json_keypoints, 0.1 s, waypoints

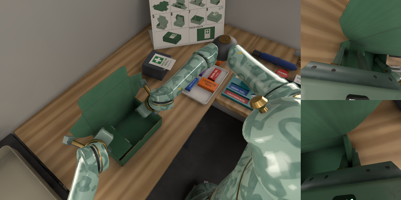R 567 -116 31, 53 -4 -85, -8 -100 0, 9. L 586 102 82, 52 -37 -77, -6 -92 40, 38. Base. Camera 261 198 724, 36 -44 -82, -80 -60 -2
{"right": {"points": [503.6, -110.4, 133.0, 567.8, -101.2, 31.0, 565.5, -130.3, 31.1]}, "left": {"points": [523.4, 146.0, 174.7, 583.8, 75.0, 93.8, 587.6, 128.3, 70.7]}, "base": [0.0, 0.0, 0.000]}

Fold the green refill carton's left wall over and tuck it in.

{"right": {"points": [502.1, -111.3, 126.8, 568.9, -105.3, 26.8, 567.5, -125.3, 26.7]}, "left": {"points": [523.9, 131.9, 165.2, 583.9, 70.7, 76.3, 588.2, 126.5, 59.9]}, "base": [0.0, 0.1, 0.001]}
